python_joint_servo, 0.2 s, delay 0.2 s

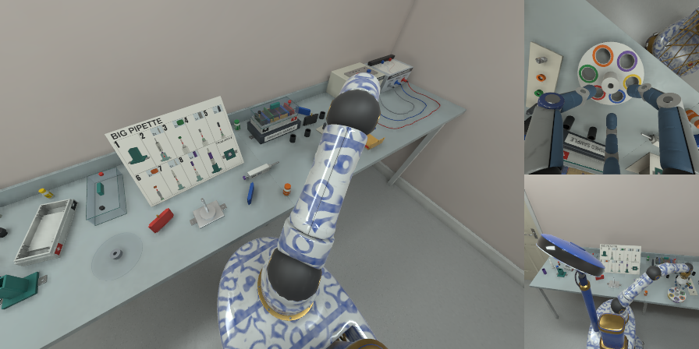R joints 57 43 0 69 0 68 -150, 372 -478 918, 0 0 -100, -6 100 0, 52, tips 0 -34 146, 29 17 146, -29 17 146. Torso joints 478. Base. Camera 4 111 1496, 53 -32 -78, -52 -86 0
arm.servo_j([0.988, 0.754, -0.008, 1.206, 0.006, 1.179, -2.625])
arm.gripper.move(0.052)
arm.move_thumb(0.000, -0.034, 0.146)
arm.move_index(0.029, 0.017, 0.146)
arm.move_middle(-0.029, 0.017, 0.146)
torso.move(0.478)
base.move(0.000, 0.000, 0.000)

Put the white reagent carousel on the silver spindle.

arm.servo_j([0.992, 0.758, -0.009, 1.199, 0.004, 1.181, -2.631])
arm.move_thumb(0.000, -0.033, 0.147)
